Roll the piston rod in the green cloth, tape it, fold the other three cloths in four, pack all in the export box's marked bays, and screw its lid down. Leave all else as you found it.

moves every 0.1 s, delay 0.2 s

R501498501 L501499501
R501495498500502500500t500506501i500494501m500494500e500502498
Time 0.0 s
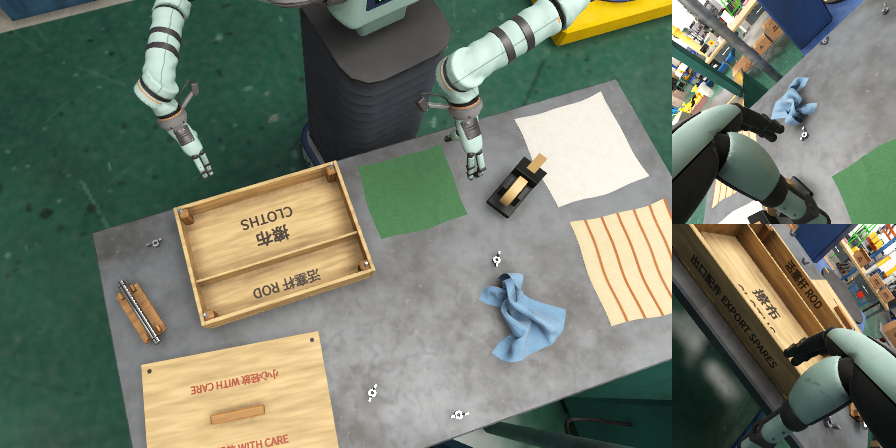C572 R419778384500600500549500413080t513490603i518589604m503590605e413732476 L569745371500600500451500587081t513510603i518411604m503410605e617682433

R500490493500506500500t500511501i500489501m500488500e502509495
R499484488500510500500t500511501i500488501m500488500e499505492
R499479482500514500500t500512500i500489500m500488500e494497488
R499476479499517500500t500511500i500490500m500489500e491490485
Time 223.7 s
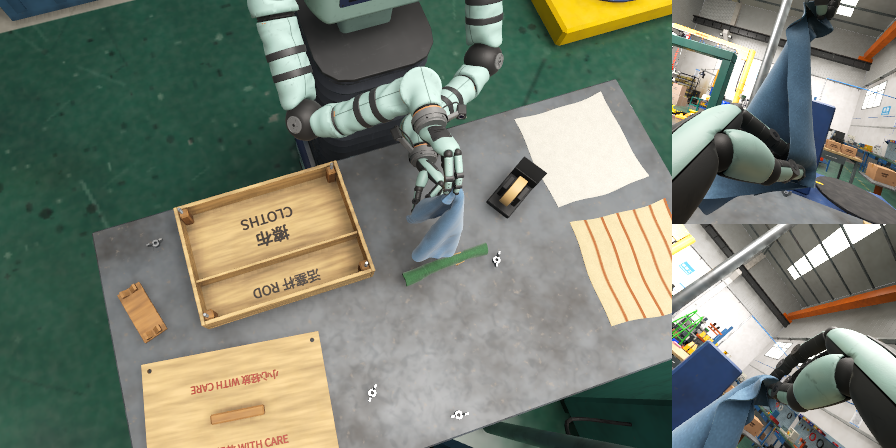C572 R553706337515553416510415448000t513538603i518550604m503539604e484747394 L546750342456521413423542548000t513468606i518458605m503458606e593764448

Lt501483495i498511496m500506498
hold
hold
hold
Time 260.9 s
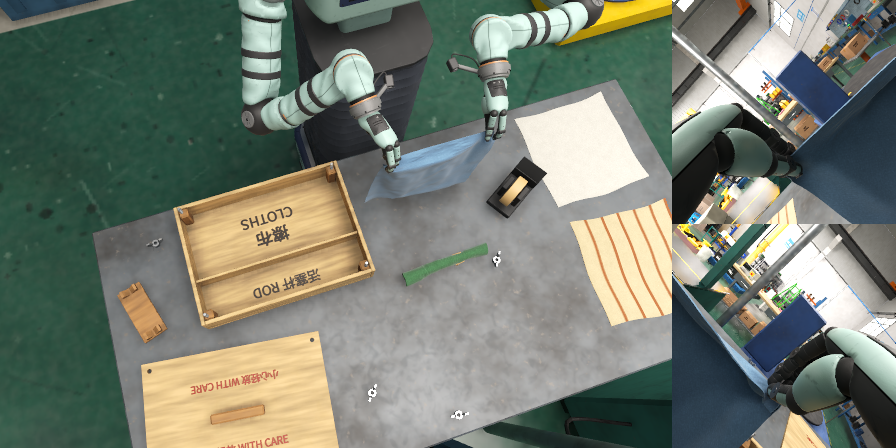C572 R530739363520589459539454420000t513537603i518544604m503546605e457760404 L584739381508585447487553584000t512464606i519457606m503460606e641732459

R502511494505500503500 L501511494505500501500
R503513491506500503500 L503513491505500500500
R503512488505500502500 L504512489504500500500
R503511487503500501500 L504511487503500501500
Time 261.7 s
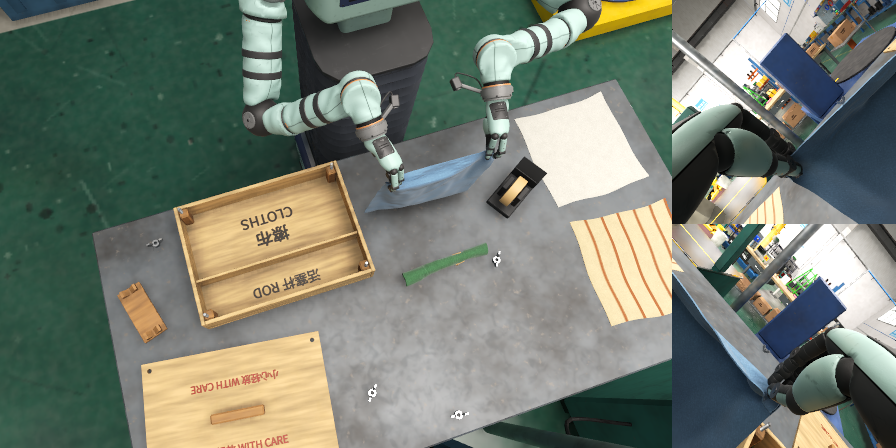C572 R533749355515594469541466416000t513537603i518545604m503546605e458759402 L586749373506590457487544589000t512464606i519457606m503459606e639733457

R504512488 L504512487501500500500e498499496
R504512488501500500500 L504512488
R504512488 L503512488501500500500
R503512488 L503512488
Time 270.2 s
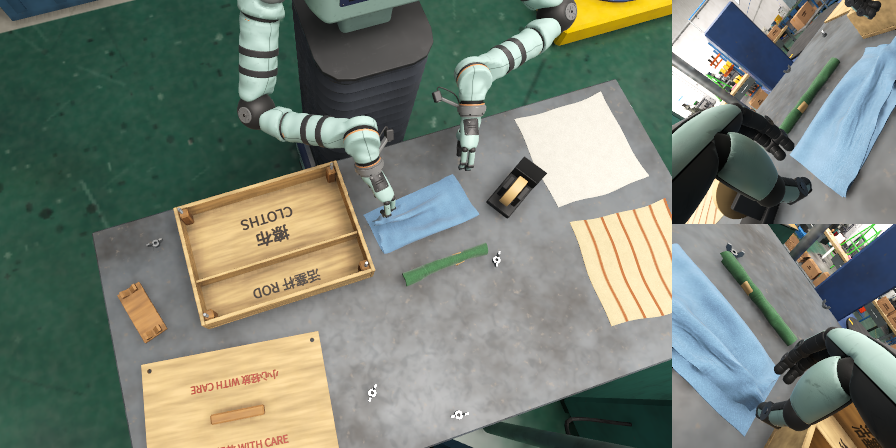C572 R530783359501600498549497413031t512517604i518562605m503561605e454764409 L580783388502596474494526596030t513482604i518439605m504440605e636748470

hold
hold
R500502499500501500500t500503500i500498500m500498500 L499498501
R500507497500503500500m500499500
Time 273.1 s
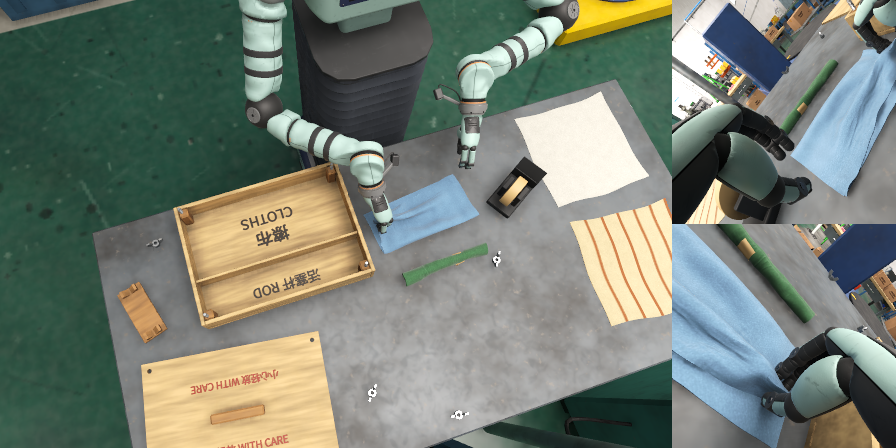C572 R531802353500600500536500407005t513528604i518545606m503547605e458766412 L580782388502597474494526596030t513482604i518439605m504440605e636748469

Rt499504500m500495500
Rt500505500i499496499m500494500
Rt500503499i499500500m500498499
Rt500508498i499496499m501497498
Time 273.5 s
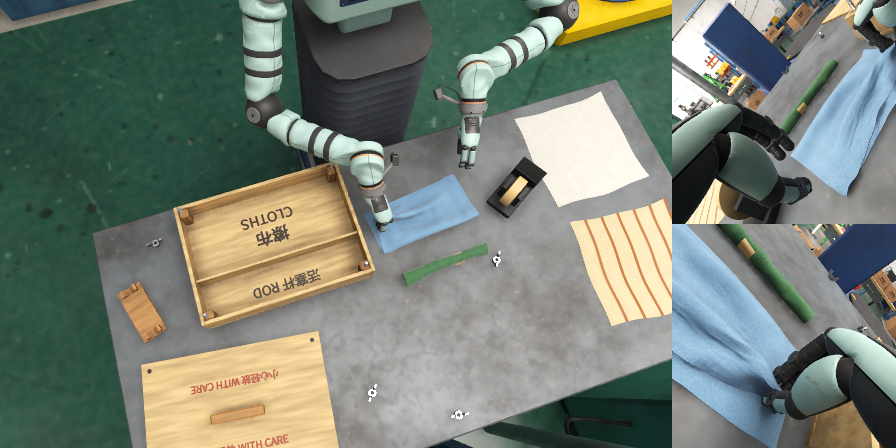C572 R531802353500600500536500407001t513529605i519542605m503543606e458766412 L580782388502597474494526596030t513482604i518439605m504440605e636748469

Rt501513496i499492497m501495497
Rt501513496
hold
hold
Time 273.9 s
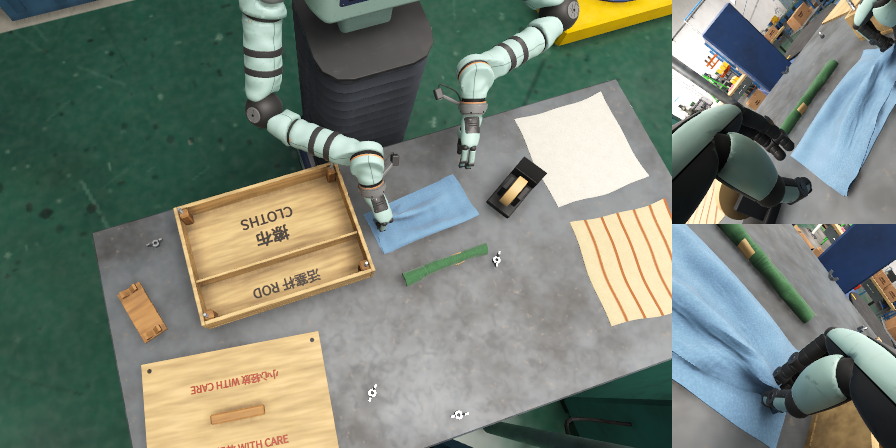C572 R531802353500600500536500407000t513530605i518541605m504542606e458766412 L580782388502597474494526596030t513482604i518439605m504440605e636748469

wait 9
R500496498
R500493496
R501489494
R502487492
R502486491
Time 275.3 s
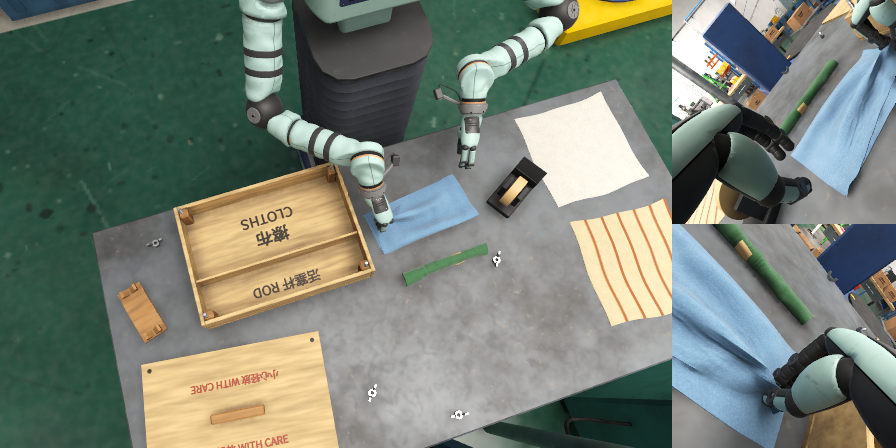C572 R531800351500600500536500407000t514530605i518541605m504541606e459765410 L580782388502597474494526596030t513482604i518439605m504440605e636748469

R501486491
R501487491e502492489
R501486491
R501487490
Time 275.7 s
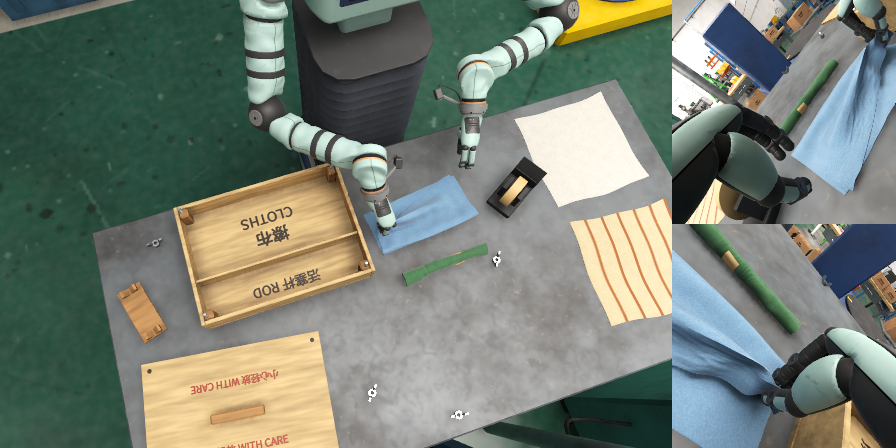C572 R532794347500600500536500407000t514530605i518541605m504541606e460763406 L580782388502597474494526596030t513482604i518439605m504440605e636748469

R502488489
R501489489
R500490491
R498498498
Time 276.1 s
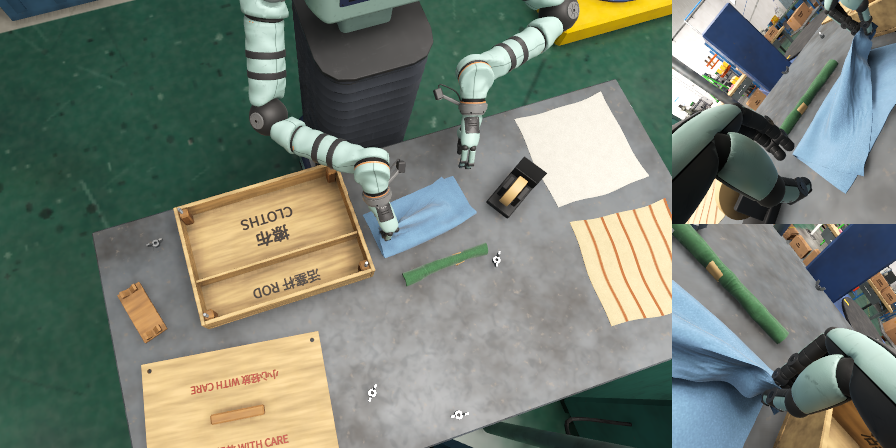C572 R533790342500600500536500407000t514530605i518541605m504541606e462759403 L580782388502597474494526596030t513482604i518439605m504440605e636748469

R495506506
R494510510
R495511511
R495510511
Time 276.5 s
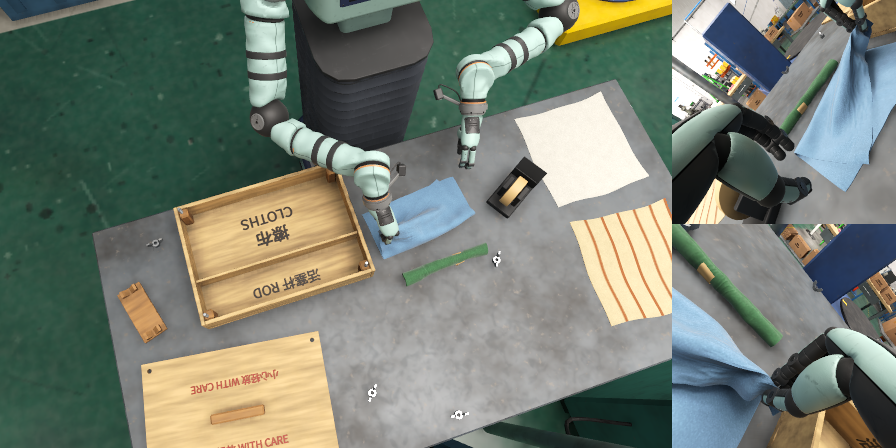C572 R532791342500600500536500407000t514530605i518541605m504541606e461761404 L580782388502597474494526596030t513482604i518439605m504440605e636748469

R495510512
R496510511
R496510511
R497507509
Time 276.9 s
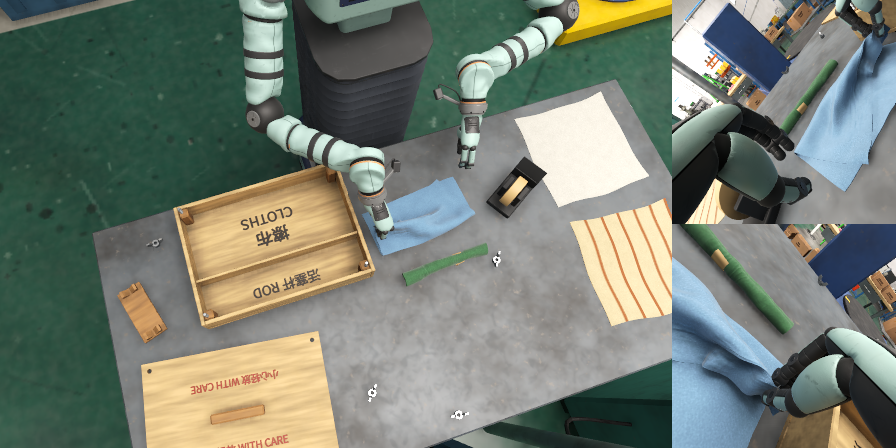C572 R530796347500600499536499407000t514530605i518541605m504541606e458763408 L580782388502597474494526596030t513482604i518439605m504440605e636748469

R498503506
hold
R499499501
hold
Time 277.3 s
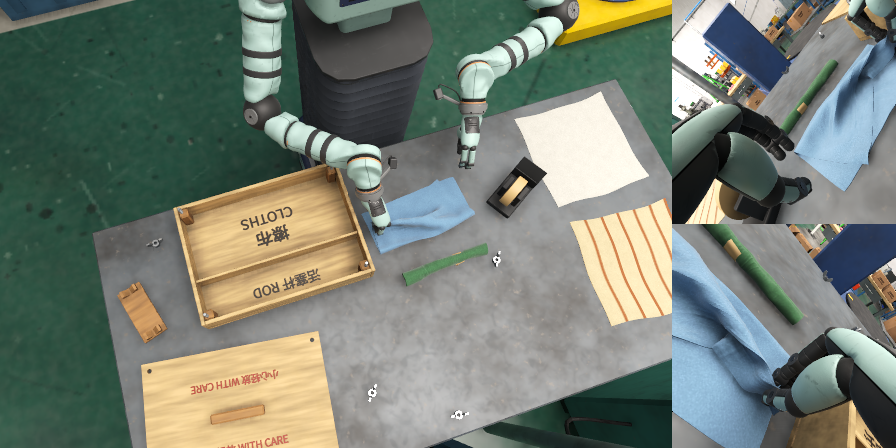C572 R529799350500600499536499407000t514530605i518541605m504541606e457765410 L580782388502597474494526596030t513482604i518439605m504440605e636748469

hold
R500497499 L499501499501498501500t500496500i500504500m500504500
R502496496 L499504497503496501500
R504494494 L498508495505494500500
R505491492 L498510493506493501500t500498500i500501500m500501500
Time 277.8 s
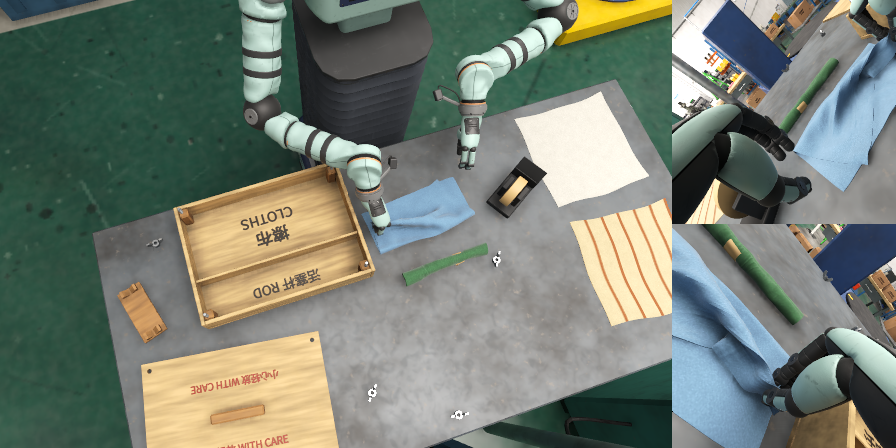C572 R530798348500600500536500407000t514530605i518541605m504541606e458764409 L580784387502597478490522597024t513479604i518442605m504443605e635749468

R504491491 L498510491506492501500t500500501
R505491491 L498510492507492501500t500499500i500501500m500501500
R505492490 L498509493506492501500t500494499i500504500m500502500
R506493489 L499507494505494500500t500499500i500501500m499500500
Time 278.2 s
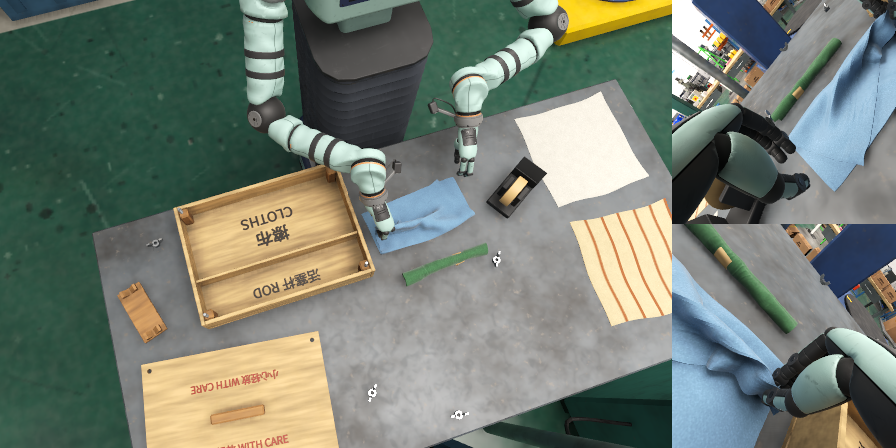C572 R532796344500600500536500407000t514530605i518541605m504541606e461762406 L579789384502599487480513597023t513478605i518443605m504443605e629752463

R506496488 L499504497503497500500t500501500m500499500
R505498488
R503499491
R502498495
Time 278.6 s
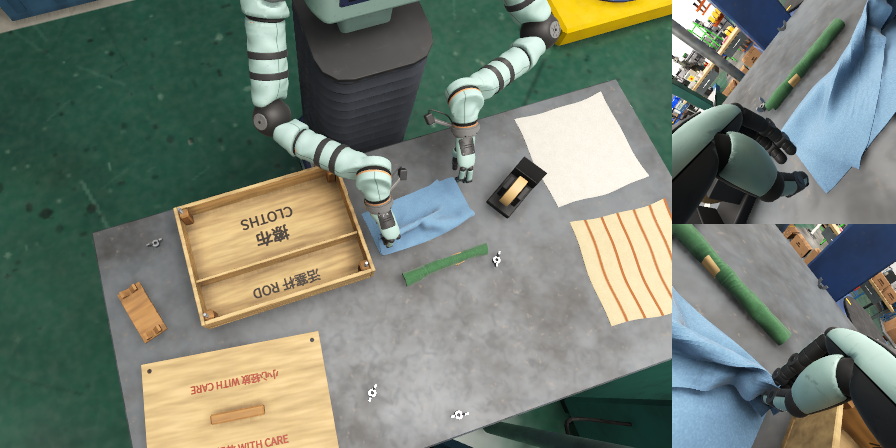C572 R534794339500600500536500407000t514530605i518541605m504541606e464759402 L579791382502600492474508596021t513477604i518444605m504443605e626754461

hold
R500499500
R500499501
hold
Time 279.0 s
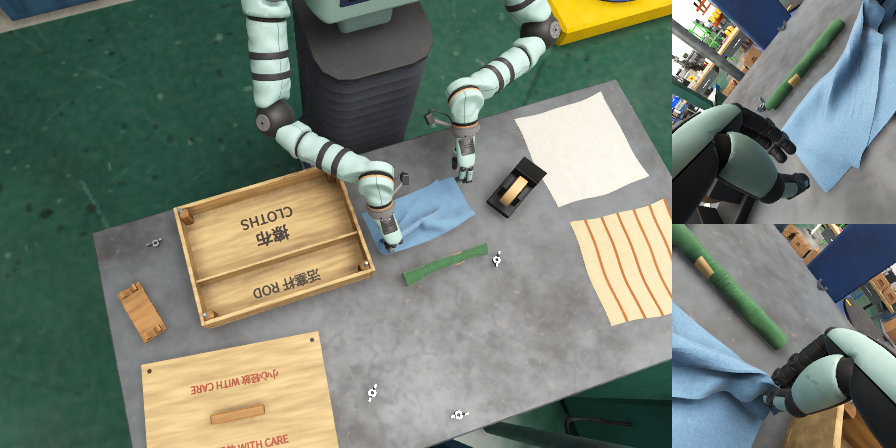C572 R535794337500600500536500407000t514530605i518541605m504541606e465759402 L579791382502600492474509596022t513478604i518444605m504443605e626754461

L500499501500499500500
R500497500t500508498i499498499m500500499 L500501499502497500500e498499495
R500495500t499499499i500510502m500509500 L499504496503495501500
R500492499t499493500i500514501m500514500 L499507494505494502500
R499488499t499491499i500516500m500513499 L500507494505493502500
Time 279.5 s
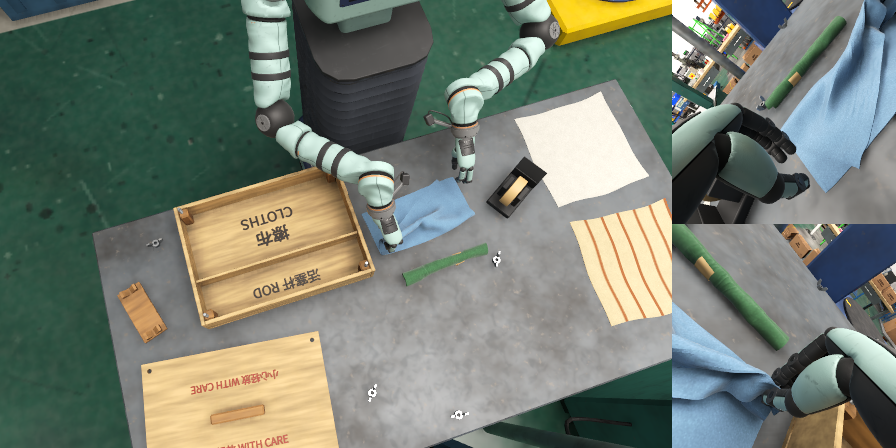C572 R535794337500600500536500407000t514530605i518542605m504542606e466758401 L579792382502600494471507595022t513478604i518444605m504443605e625754459

R498485502t500492500i499511499m500510500 L500504497503495501500
R498485505t500496500i499505499m500505500
R495489510m500502500e493500500
R493493514i500499500
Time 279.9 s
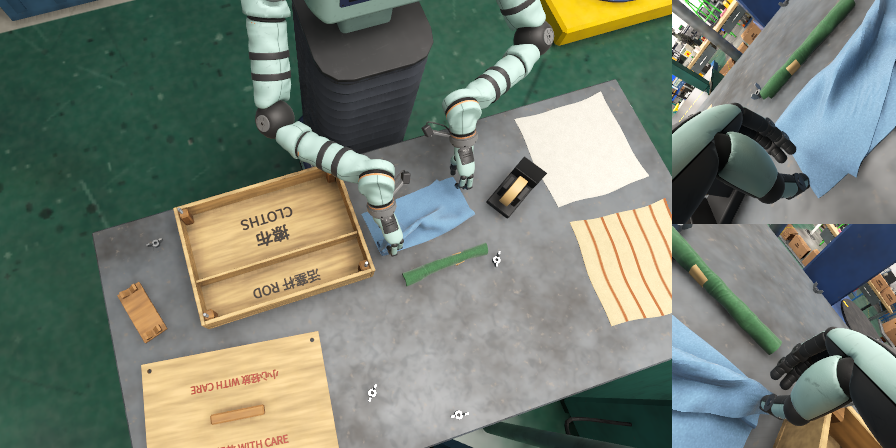C572 R535789337500600500536500407021t513523604i518557606m504556605e465758401 L579795380500600499463500593022t513478604i518444605m504443605e622755457

R492496515
R492498516
R492499516
R491500516
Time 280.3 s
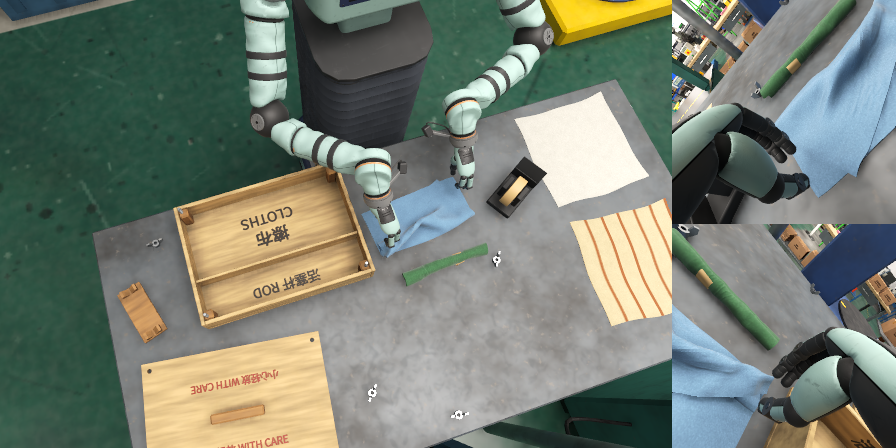C572 R532787343500600499536499407022t513522605i517557605m504557605e461760403 L579795380500600499463501593022t513478604i518444605m504443605e622755457

R491500515
R492501515
R493505514
R494509512
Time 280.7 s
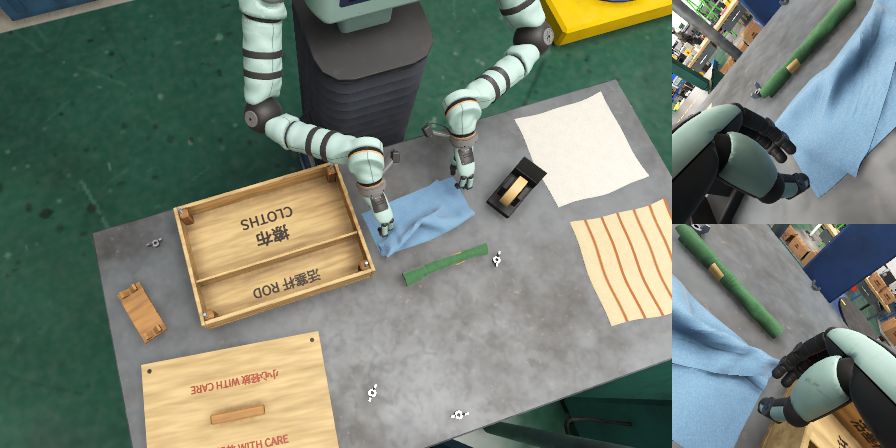C572 R528788349500600499536499407022t513522605i517557605m504557605e457763408 L579795380500600499463501593022t513478604i518444605m504443605e622755457

R495511510
R495512509
R496509506
R498505504
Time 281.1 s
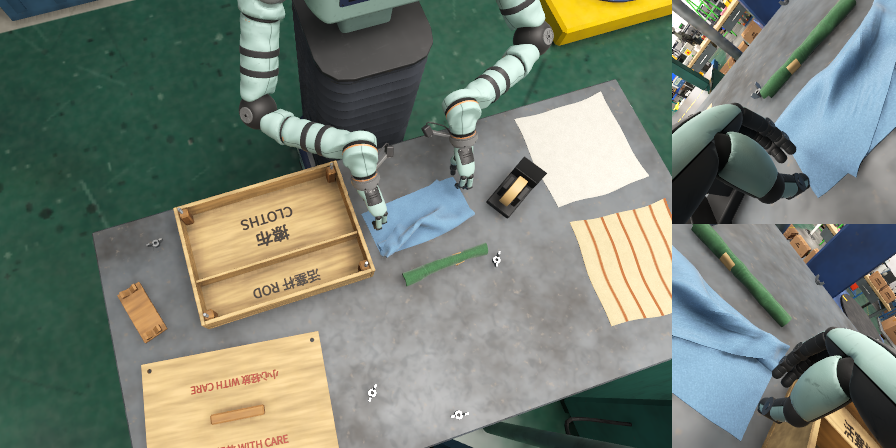C572 R526792354500600499536499407022t513522605i517557605m504557605e453766412 L579795380500600499463501593022t513478604i518444605m504443605e622755457

R499502502
hold
hold
hold
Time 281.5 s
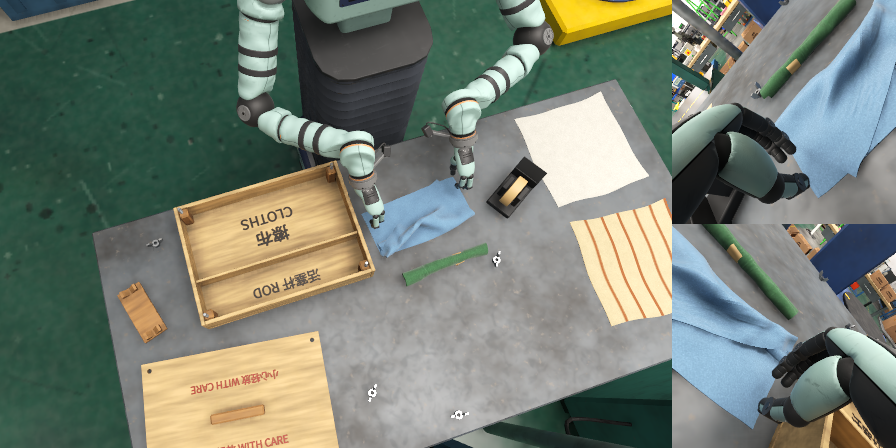C572 R525795355500600500536500407022t513522605i517557605m504557605e453766413 L579795380500600499463501593022t513478604i518444605m504443605e622755457

R500500501 L500501501
R500503501 L500503501
R500506502 L499506500
R500508502 L499508500
R500509501 L500509501
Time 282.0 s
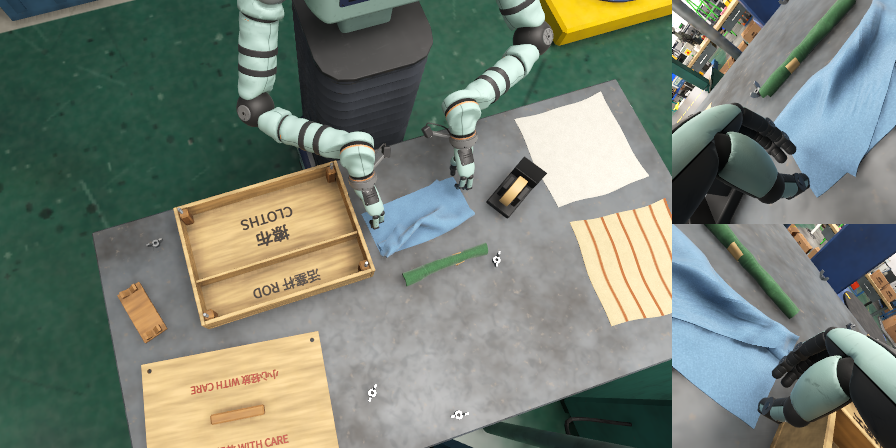C572 R525796355500600500536500407022t513522605i517557605m504557605e453767413 L579796380500600499463501593022t513478604i518444605m504443605e621756457

R500509501 L500509501
R500509502 L500509501
R500509502 L500508501
R499506501 L499505501
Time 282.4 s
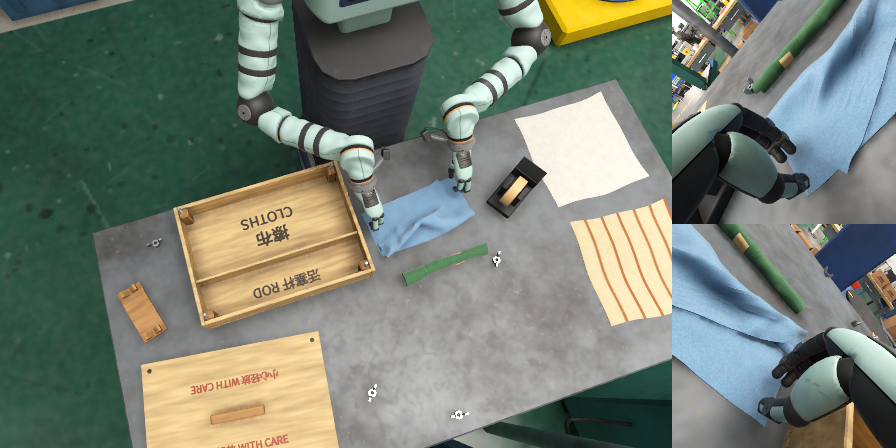C572 R525801355500600500536500407022t513522605i517557605m504557605e452767414 L579801380500600499463501593022t513478604i518444605m504443605e621757458

R500503501 L499503500
hold
L500501501
hold
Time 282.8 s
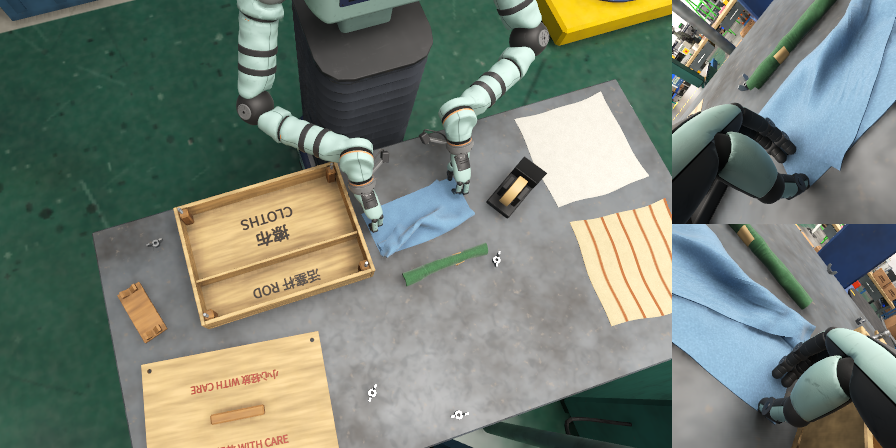C572 R525803356500600500536500407022t513522604i517557605m504557605e452767415 L579803379500600499463501593022t512478604i518444605m504443605e620757458

hold
Rt500505500i500495500m500496500 Lt500496500i500503500m500504500
R500500500
Ri500494500m500496500 Li500503500m500504500
Rt500505500i500494500m500495500 Lt500496500i500504500m500505500
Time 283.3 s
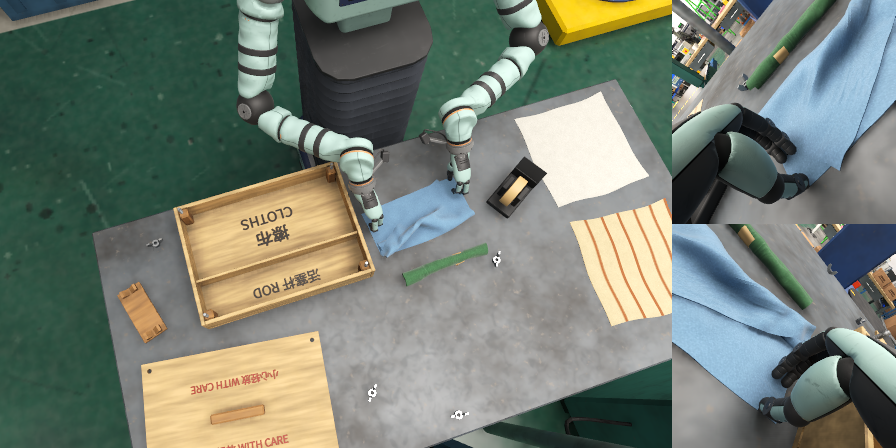C572 R525803356500600500536500407017t512524604i517554606m504554605e452767415 L579803380500600499463501593018t512476604i518446605m504446605e620757458

Rt500504500i500494500 Lt500496500
Rt500505500i500494500m500495500 Li500504500m500505500
Rt500505500i500493500m500495500 Lt500496500i500504500m500505500
Rt500506500i500493499m500495500 Lt500495500i500504500m500505500
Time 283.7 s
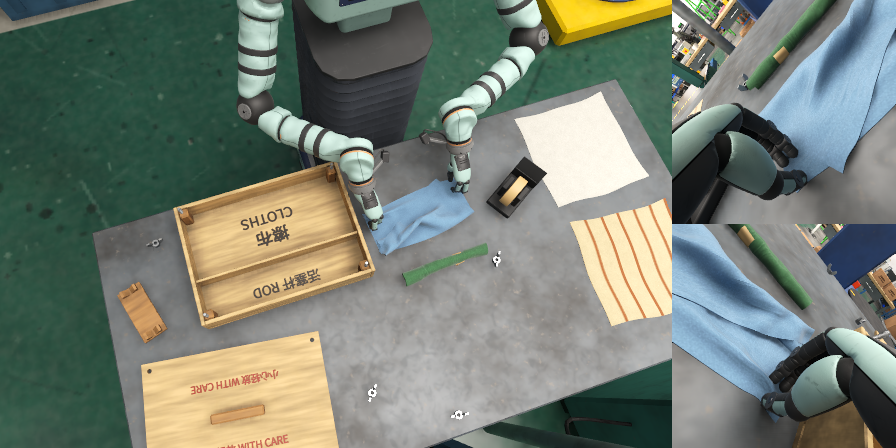C572 R525803355500600500536499407008t512528605i518548606m504549605e452767415 L579803380500600499463501593012t512474604i518450605m504450605e620757458

Rt500505500i500493498m500495500 Li500504500m500505500
Rt500506500i500494498m500495500 Lt501494500i500504500m500505500
Rt500505500m500495500 L501501500t501494500i500504501m500505500
Rt500503499m500494500 Lt501494500i500505500m500505500
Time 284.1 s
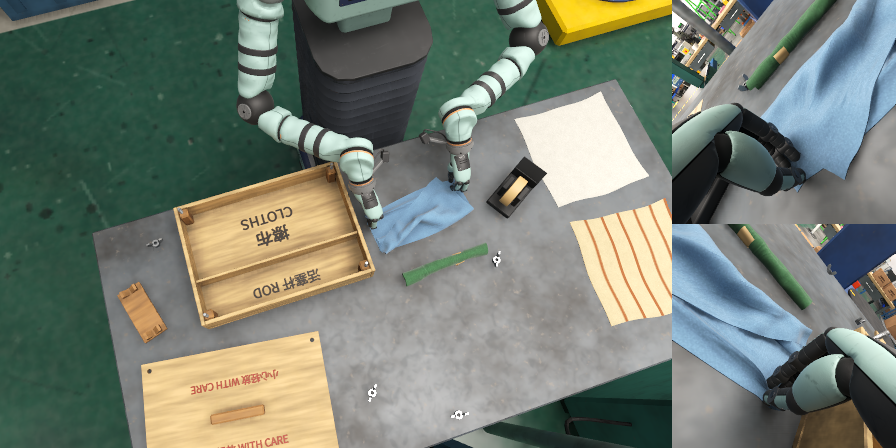C572 R525803356500600500536499407000t512531606i518543606m504544606e452767415 L579803380500600499463501593004t512471605i518454605m504455606e620757458

Rt500507498i499498499m500498499 Lt500493499i500505499m500506499
Rt501512496i499495498m500497498 Lt500492499i500506498
Rt501517495i499492497m500496497 Lt500492499
Lm500502500
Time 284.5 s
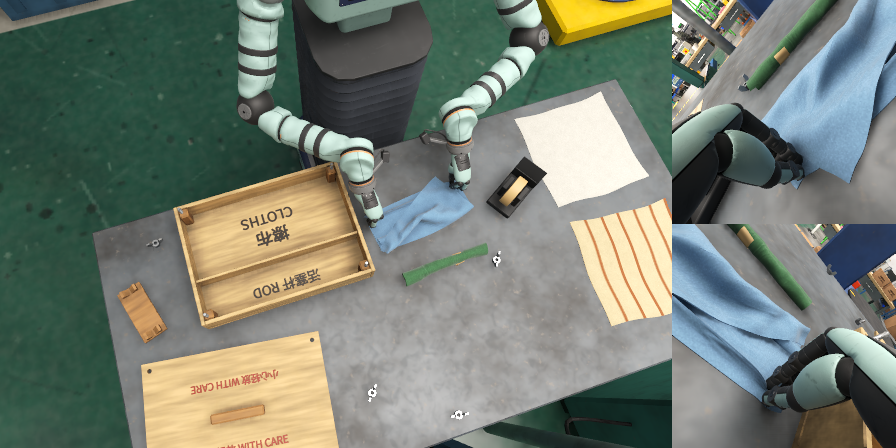C572 R525803355500600500536500407000t512531606i518543606m503543606e453767415 L579803379500600499463501593000t512467605i518459605m504460606e620757458

Lt501493497i499502499m500502499
Lt501489496i498506498m500504498
Lt501485495i498508497m500505498
hold
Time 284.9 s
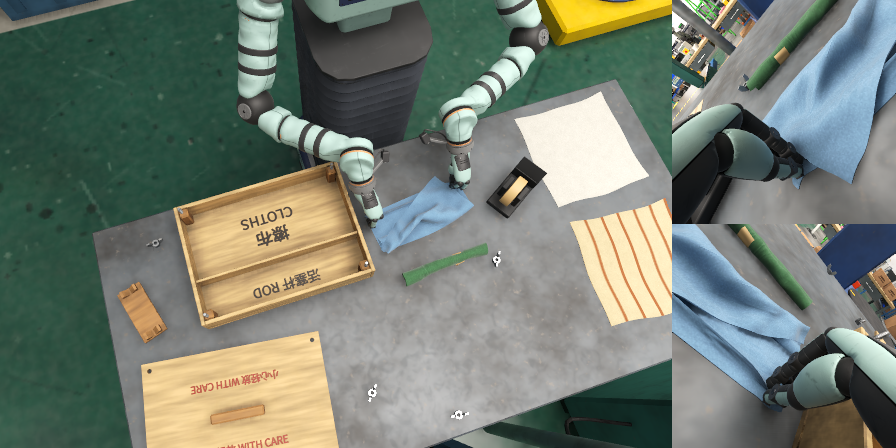C572 R525803356500600500536500407000t512531606i518542606m503543606e453767415 L579803379500600499463501593000t512465605i518458605m504461605e620757458

L500501501
hold
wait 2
R500501500 L501501501
R500501499
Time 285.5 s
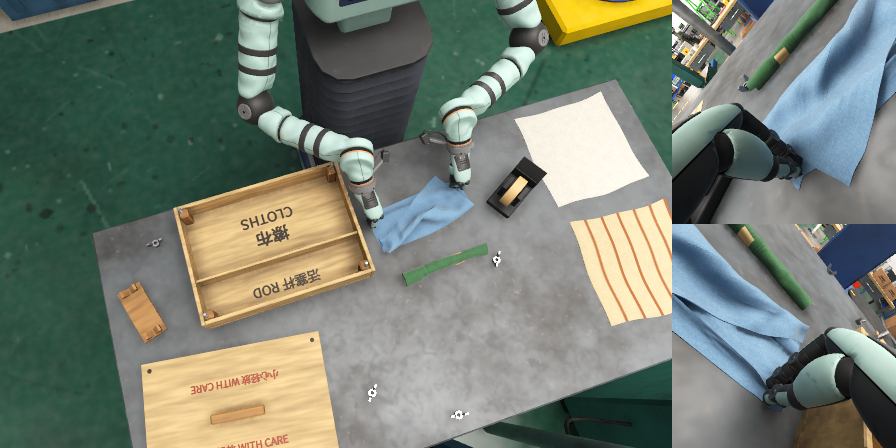C572 R525803355500600500536500407000t512531606i518542606m503543606e453767415 L579803379500600499463501593000t512464605i517459605m503462606e620757458

L501501500
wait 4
R500501499 L500501500
hold
hold
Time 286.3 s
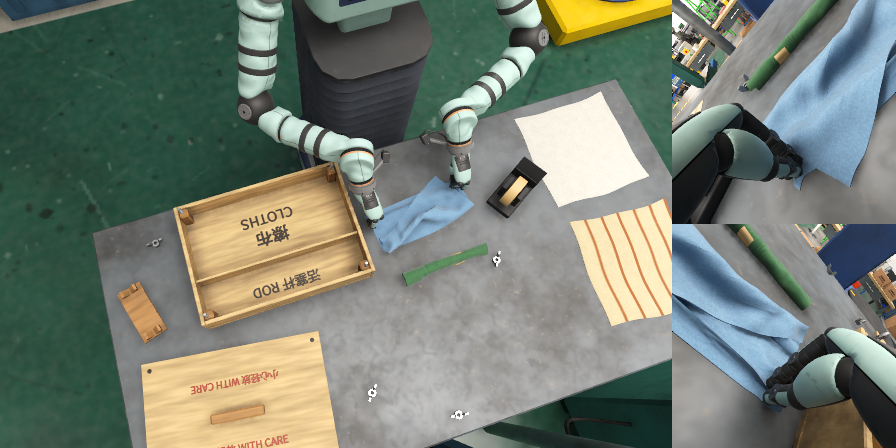C572 R525803355500600500536500407000t512531606i518542605m503543606e453767414 L579803379500600499463501593000t512465605i517459605m503462605e620757457

L501500500
hold
hold
hold
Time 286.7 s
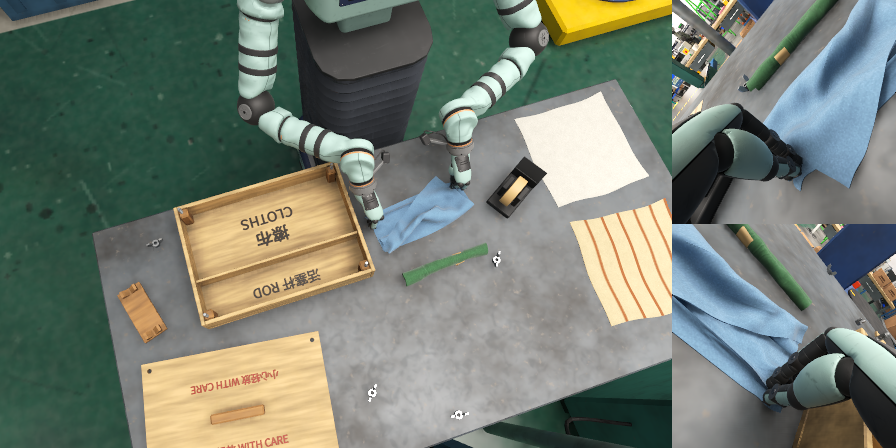C572 R525803355500600500536500407000t512531606i518542605m503543606e453767414 L579803379500600499463501593000t512464605i517459605m503463605e620757457

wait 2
R499498501499500499500 L500498501499501499500
R499495501 L500495501
R500491502498500500500 L499490502499502500500
R501487504498500500500 L499487502498502500500t502488496e506494499
R501486504498500499500 L500486502498502499500
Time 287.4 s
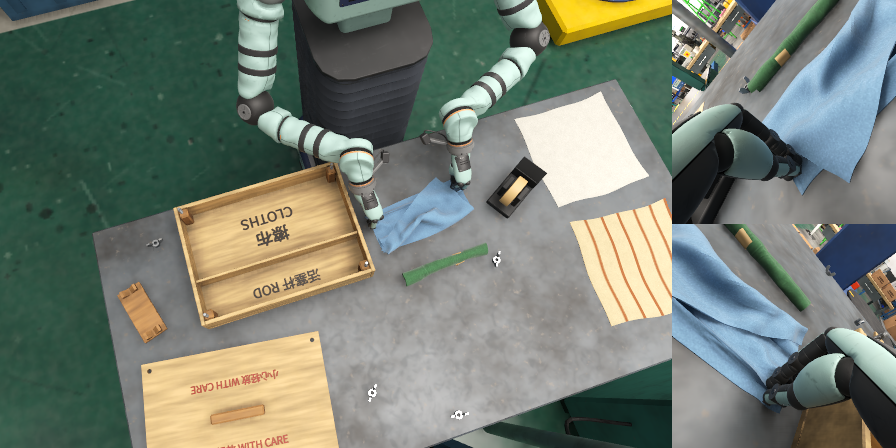C572 R525802355501600499536498407000t512534606i518541605m503542606e452767415 L579802379501600498465502594000t512463605i517459605m503464605e621757458

R501486503498500499500 L500487502498502499500
R500490502e498498497 L500490501
R500493502499500500500 L500493501499501500500t501499499i501500500m500495500
Lt501500499
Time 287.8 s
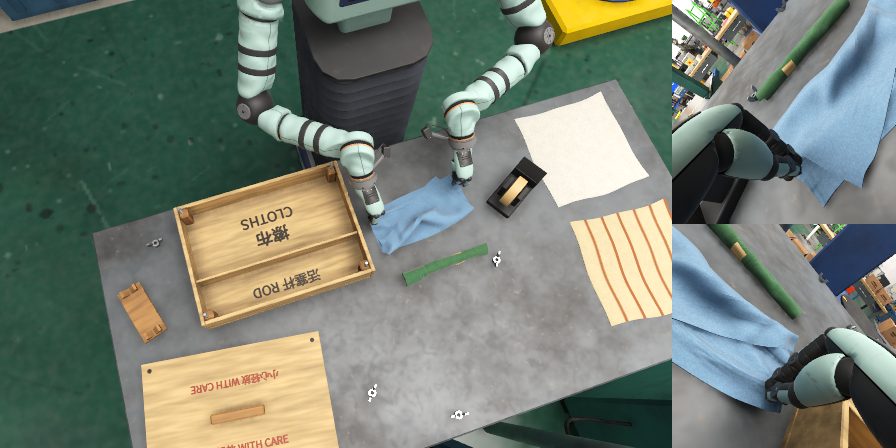C572 R526796356502600496536495407000t512535605i518540605m503542605e452767414 L579797379502600495468505594000t512463605i517459605m503464605e623755458

hold
Lm500497501
Lt500496499i499502499
hold
